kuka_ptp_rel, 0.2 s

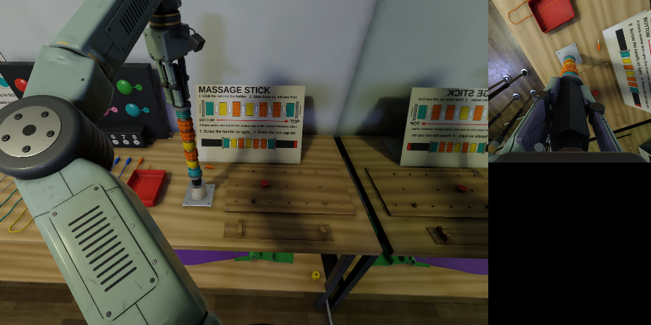R joints -63 113 72 62 77 115 100, 730 278 370, 0 0 -100, 96 -28 0, 27. Torso joints 616. Base. Head 11 42. Camera 238 17 623, 73 15 -67, 20 -98 0

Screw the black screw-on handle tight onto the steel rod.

PTP_REL {A1 0.00, A2 0.02, A3 0.05, A4 -0.05, A5 0.04, A6 0.00, A7 0.14}
GRIP(40.4)
